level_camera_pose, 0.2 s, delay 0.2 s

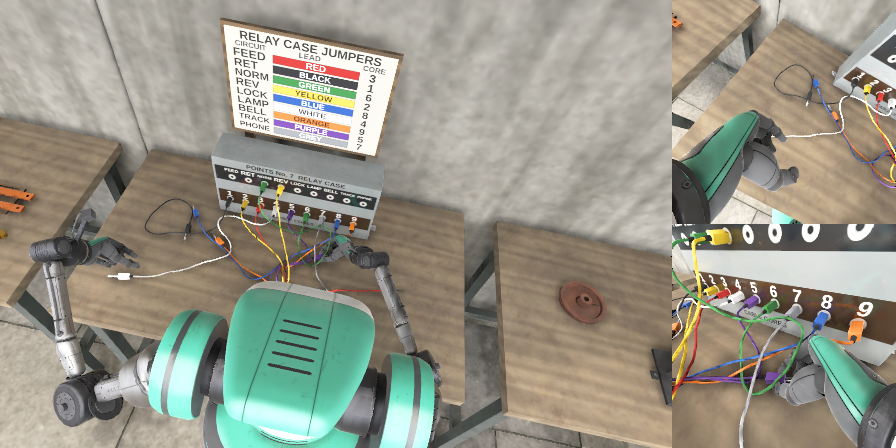R 84 1189 743, -63 77 -5, -8 0 100, 4, tips 15 32 125, 16 59 126, 6 43 70, -10 41 62, -22 39 56. L -434 1031 599, 74 67 -1, 43 -48 -76, 28, tips 15 -17 124, 15 -76 125, 6 -43 74, -10 -40 66, -22 -39 59. Base. Camera 2055, 8 80 59, 99 -11 0
R521797436437577495492500600004t500500500i500500500m500500500r500500500l500500500 L391758400574567499543452424028t500500500i500500500m500500500r500500500l500500500 B500500500

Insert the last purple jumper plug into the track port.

R525797435436577497496500600000t500504499i501495499m500500502r500500502l501500501 L391758400574567499543452424027m500499500
